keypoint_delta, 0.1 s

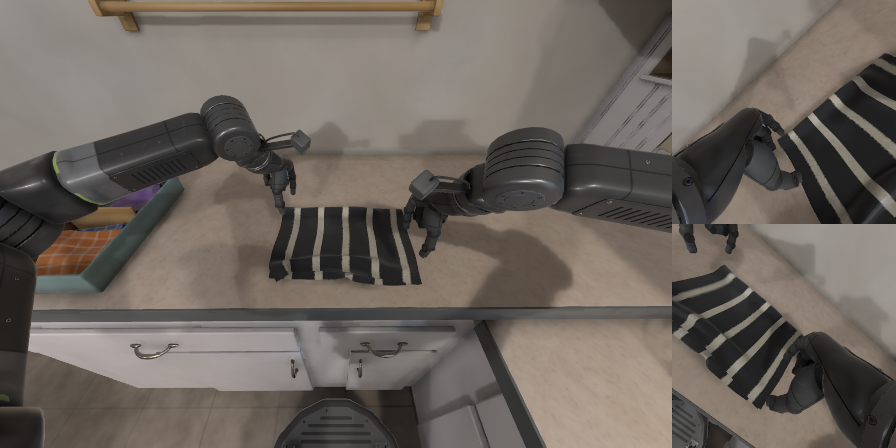R 159 330 307, -8 99 -8, -17 6 98, 43, tips 15 7 125, 15 87 126, 7 43 75, -10 40 66, -21 39 60. L -116 331 432, 6 100 -7, -15 -6 -99, 43, tips 15 -7 124, 15 -86 125, 7 -44 74, -10 -40 66, -21 -39 60. Base. Head 0 42. Camera 436, 0 69 72, 100 0 0

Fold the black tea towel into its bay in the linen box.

R489502501512501498493500503t500500500m500500500r500500499l500500500 L515502511484502503504499508t500500500m500500499r500500499l500500499 B500500500
